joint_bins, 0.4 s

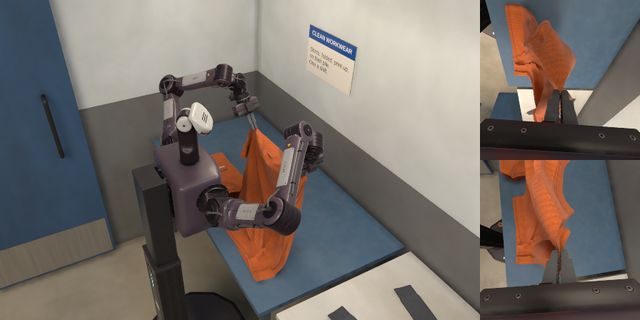R joints 159 59 -117 108 -84 50 58, 415 -212 1287, 18 42 -89, 98 -8 15, 3. L joints 152 55 -109 110 -79 49 68, 420 159 1285, 17 -42 -89, 99 6 16, 3. Torso joints 748. Base. Camera -373 -1196 2237, 38 72 -58, 88 -48 -1

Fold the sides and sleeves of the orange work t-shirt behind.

128 128 128 127 127 128 127 2 129 128 128 127 127 129 128 9 156 128 128 128
